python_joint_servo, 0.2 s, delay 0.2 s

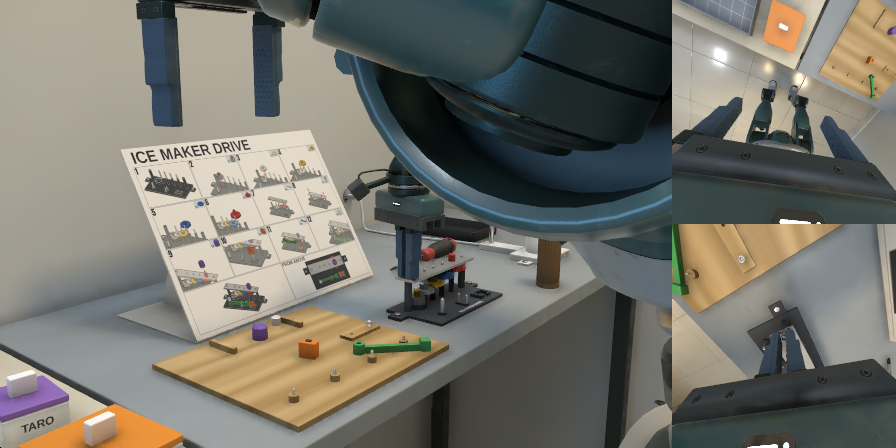R joints 88 74 -110 89 -90 69 129, 429 -467 923, -1 0 -100, 91 -41 -1, 8. L joints 112 29 -84 112 -65 98 -94, 346 65 1199, 0 0 -100, 0 -100 0, 110. Torso joints 475. Base. Camera -16 507 1226, 50 -84 -21, -86 -51 -1
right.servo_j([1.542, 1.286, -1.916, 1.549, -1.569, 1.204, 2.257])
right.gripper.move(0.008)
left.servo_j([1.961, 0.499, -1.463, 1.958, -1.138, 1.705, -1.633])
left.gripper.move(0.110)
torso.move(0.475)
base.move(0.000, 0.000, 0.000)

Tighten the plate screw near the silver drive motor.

right.servo_j([1.517, 1.289, -1.884, 1.548, -1.574, 1.209, 2.865])
right.gripper.move(0.000)
